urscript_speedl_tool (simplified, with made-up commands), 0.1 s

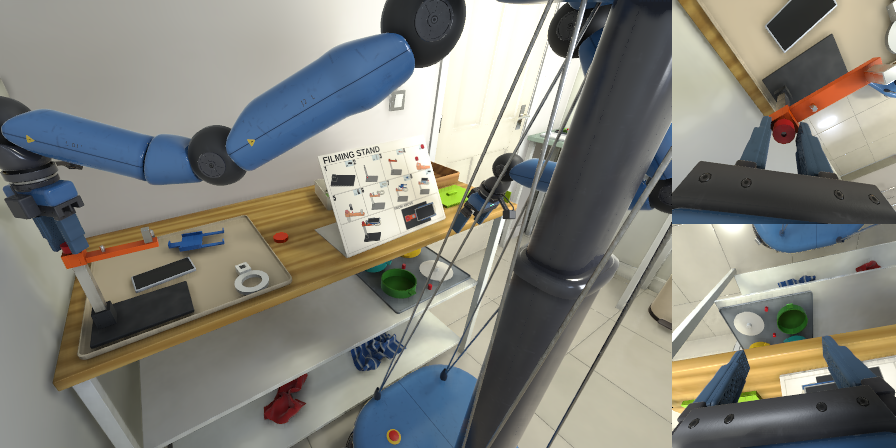R 411 496 861, -18 94 30, -86 0 -51, 94. L -508 319 494, 0 100 0, 98 0 -21, 34. Base. Camera 538, -1 50 87, 100 1 0

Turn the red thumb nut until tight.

right: speedl(in_tool([0.000, 0.000, 0.000, 0.00, 0.00, 0.00]), a=5)
right: rq_move(0)
left: speedl(in_tool([0.000, 0.001, 0.000, 0.06, 0.02, -1.90]), a=5)
left: rq_move(164)
set_base([0.000, 0.000, 0.00])
